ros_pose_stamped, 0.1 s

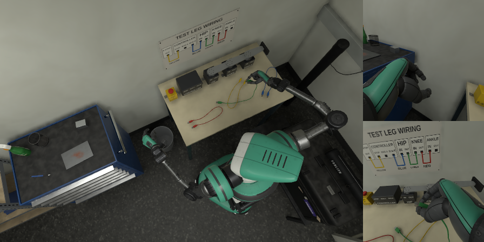R 500 -319 269, 33 63 -70, 93 -34 14, 1, tips 18 34 124, 17 56 125, 7 45 63, -10 43 56, -22 42 51. L 530 400 200, 67 -38 -63, -67 -67 -31, 12, tips 15 -28 125, 15 -66 125, 6 -44 74, -10 -40 66, -22 -39 59. Base. Camera 35 339 1620, 31 -10 -95, -47 -88 -6
right_pose: {position: {x: 0.4996, y: -0.3194, z: 0.2688}, orientation: {x: -0.740, y: -0.550, z: -0.349, w: 0.168}}
right_gripper: {position: 0.0013}
right_thumb: {thumb_x: 0.0183, thumb_y: 0.0343, thumb_z: 0.1239}
right_index: {index_x: 0.0169, index_y: 0.0561, index_z: 0.1254}
right_middle: {middle_x: 0.0068, middle_y: 0.0451, middle_z: 0.0625}
right_ring: {ring_x: -0.0100, ring_y: 0.0431, ring_z: 0.0558}
right_little: {little_x: -0.0219, little_y: 0.0419, little_z: 0.0509}
left_pose: {position: {x: 0.5304, y: 0.4004, z: 0.1995}, orientation: {x: 0.807, y: -0.406, z: 0.427, w: 0.022}}
left_gripper: {position: 0.0124}
left_thumb: {thumb_x: 0.0154, thumb_y: -0.0275, thumb_z: 0.1247}
left_index: {index_x: 0.0150, index_y: -0.0662, index_z: 0.1254}
left_middle: {middle_x: 0.0061, middle_y: -0.0436, middle_z: 0.0743}
left_ring: {ring_x: -0.0097, ring_y: -0.0397, ring_z: 0.0660}
left_little: {little_x: -0.0216, little_y: -0.0388, little_z: 0.0594}
base: {forward: 0.0000, left: 0.0000, turn_left: 0.000}

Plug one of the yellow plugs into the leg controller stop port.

right_pose: {position: {x: 0.4820, y: -0.3649, z: 0.2970}, orientation: {x: -0.738, y: -0.539, z: -0.364, w: 0.177}}
right_gripper: {position: 0.0000}
right_thumb: {thumb_x: 0.0207, thumb_y: 0.0581, thumb_z: 0.1143}
right_index: {index_x: 0.0206, index_y: 0.0318, index_z: 0.1138}
right_middle: {middle_x: 0.0068, middle_y: 0.0449, middle_z: 0.0633}
right_ring: {ring_x: -0.0099, ring_y: 0.0426, ring_z: 0.0559}
right_little: {little_x: -0.0215, little_y: 0.0418, little_z: 0.0510}
left_pose: {position: {x: 0.5304, y: 0.3997, z: 0.1993}, orientation: {x: 0.808, y: -0.406, z: 0.427, w: 0.021}}
left_gripper: {position: 0.0125}
left_thumb: {thumb_x: 0.0153, thumb_y: -0.0276, thumb_z: 0.1247}
left_index: {index_x: 0.0156, index_y: -0.0664, index_z: 0.1258}
left_middle: {middle_x: 0.0059, middle_y: -0.0436, middle_z: 0.0749}
left_ring: {ring_x: -0.0098, ring_y: -0.0397, ring_z: 0.0659}
left_little: {little_x: -0.0207, little_y: -0.0384, little_z: 0.0599}
base: {forward: 0.0000, left: -0.0001, turn_left: 0.000}
